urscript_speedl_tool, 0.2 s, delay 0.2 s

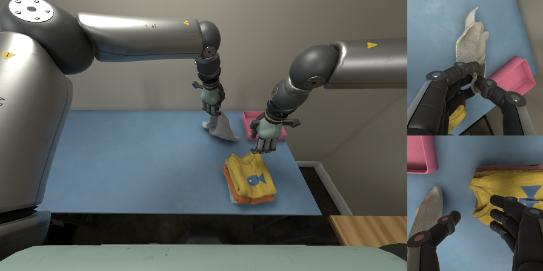R 205 414 327, -1 99 14, 10 14 -99, 45, tips 0 -32 145, 23 31 146, 0 31 146, -23 30 146. L 55 387 490, 18 96 23, 64 -29 71, 1, tips 0 7 143, 23 -3 144, 0 -12 147, -23 -5 144. Base. Head 0 49. Camera 602, 0 75 66, 100 0 0

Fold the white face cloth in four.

speedl(in_tool([0.000, 0.000, 0.000, 0.00, 0.00, 0.00]), a=5) # right
rq_move(165) # right
set_thumb([0.000, 0.000, 0.000]) # right
set_index([0.000, 0.000, 0.000]) # right
set_middle([0.000, 0.000, 0.000]) # right
set_ring([0.000, 0.000, 0.000]) # right
speedl(in_tool([0.027, 0.002, -0.106, -0.21, 0.01, -0.12]), a=5) # left
rq_move(255) # left
set_thumb([0.000, 0.000, 0.000]) # left
set_index([0.000, 0.000, 0.000]) # left
set_middle([0.000, 0.000, 0.000]) # left
set_ring([0.000, 0.000, 0.000]) # left
set_base([0.000, 0.000, 0.00])
set_head([0.00, 0.00])
